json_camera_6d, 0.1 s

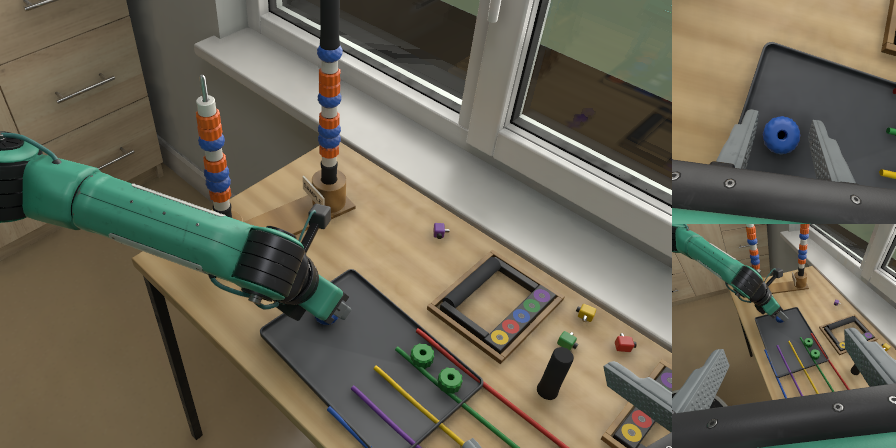R 152 138 462, -33 -29 90, 89 -41 20, 110. L -12 115 980, 33 32 89, 76 47 -45, 48. Base. Camera 817, 1 -70 -71
{"right": {"position": [0.152, 0.138, 0.462], "rotation": [-0.310, -0.867, -0.390, 0.892, -0.407, 0.196], "gripper": 0.110}, "left": {"position": [-0.012, 0.115, 0.980], "rotation": [0.563, -0.822, 0.087, 0.756, 0.471, -0.455], "gripper": 0.048}, "base": [0.000, 0.000, 0.000]}

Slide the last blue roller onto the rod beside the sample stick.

{"right": {"position": [0.152, 0.138, 0.462], "rotation": [-0.310, -0.868, -0.388, 0.892, -0.407, 0.197], "gripper": 0.110}, "left": {"position": [-0.012, 0.123, 0.988], "rotation": [0.563, -0.822, 0.088, 0.756, 0.470, -0.455], "gripper": 0.048}, "base": [0.000, 0.000, 0.000]}
